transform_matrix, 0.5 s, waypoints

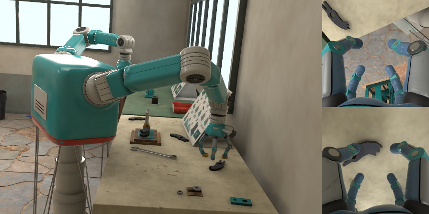R 430 -406 67, 1 0 -100, -71 70 0, 67, tips 0 -40 124, 40 0 123, 0 40 123, -40 0 124. L 352 243 216, 0 0 -100, -16 -99 0, 58, tips 0 35 123, 36 0 123, 0 -36 123, -36 0 123. Base. Camera -468 -1390 549, 53 82 -23, 85 -53 8
right matrix: -0.701 -0.713 0.008 0.430 -0.713 0.701 0.003 -0.406 -0.008 -0.003 -1.000 0.067; gripper: 0.067; thumb: 0.000 -0.040 0.124; index: 0.040 0.000 0.123; middle: 0.000 0.040 0.123; ring: -0.040 0.000 0.124
left matrix: 0.987 -0.158 -0.003 0.352 -0.158 -0.987 -0.001 0.243 -0.003 0.001 -1.000 0.216; gripper: 0.058; thumb: 0.000 0.035 0.123; index: 0.036 0.000 0.123; middle: 0.000 -0.036 0.123; ring: -0.036 0.000 0.123
base: 0.000 0.000 0.000

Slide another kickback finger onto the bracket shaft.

right matrix: -0.700 -0.714 0.006 0.430 -0.714 0.700 0.004 -0.406 -0.007 -0.002 -1.000 0.011; thumb: 0.000 -0.041 0.124
left matrix: 0.987 -0.158 -0.003 0.352 -0.158 -0.987 -0.001 0.243 -0.003 0.002 -1.000 0.216; thumb: 0.000 0.036 0.123; index: 0.035 0.000 0.123; middle: 0.000 -0.037 0.123
base: 0.000 0.000 -0.001
